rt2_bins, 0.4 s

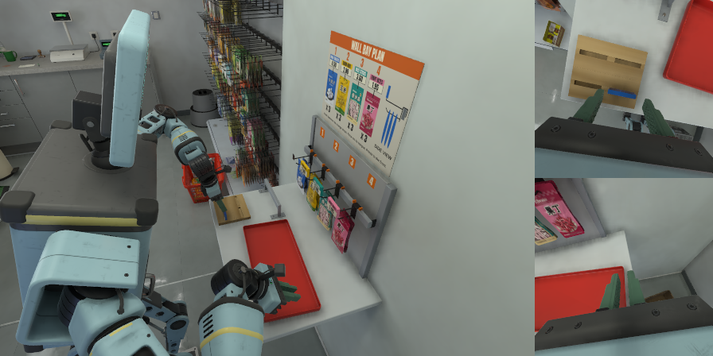R 449 -236 971, 76 0 -64, 0 -100 1, 14. L 342 280 889, 29 0 -96, 0 -100 0, 68. Base. Camera 254 -624 1674, 24 77 -59, 95 -30 0

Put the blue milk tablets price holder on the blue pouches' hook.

0 128 128 128 128 128 128 222 127 129 124 128 128 128 97 128 128 128
